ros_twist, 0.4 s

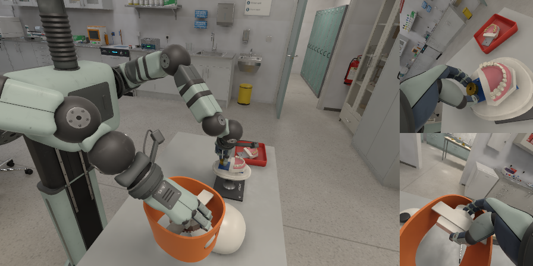R 543 -165 1101, 9 42 -90, 98 -20 0, 54, tips 14 6 104, 21 73 105, 5 71 105, -8 37 47. L 502 217 976, 0 -1 -100, 48 -88 1, 29, tips 12 -18 104, 20 -60 105, 5 -60 105, -8 -34 55. Base. Camera 665 -438 1448, -33 82 -47, 92 40 4

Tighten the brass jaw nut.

right_twist: {linear: {x: 0.000, y: 0.000, z: 0.000}, angular: {x: 0.00, y: 0.00, z: 0.00}}
right_gripper: {position: 0.039}
right_thumb: {thumb_x: 0.000, thumb_y: 0.000, thumb_z: 0.000}
right_index: {index_x: 0.000, index_y: 0.000, index_z: 0.000}
right_middle: {middle_x: 0.000, middle_y: 0.000, middle_z: 0.000}
right_ring: {ring_x: 0.000, ring_y: 0.000, ring_z: 0.000}
left_twist: {linear: {x: 0.001, y: 0.002, z: -0.003}, angular: {x: 0.00, y: 0.00, z: 0.00}}
left_gripper: {position: 0.019}
left_thumb: {thumb_x: 0.001, thumb_y: -0.012, thumb_z: 0.000}
left_index: {index_x: 0.000, index_y: 0.017, index_z: 0.000}
left_middle: {middle_x: 0.000, middle_y: 0.003, middle_z: -0.002}
left_ring: {ring_x: 0.000, ring_y: 0.000, ring_z: 0.000}
cmd_vel: {linear: {x: 0.000, y: 0.000}, angular: {z: 0.000}}
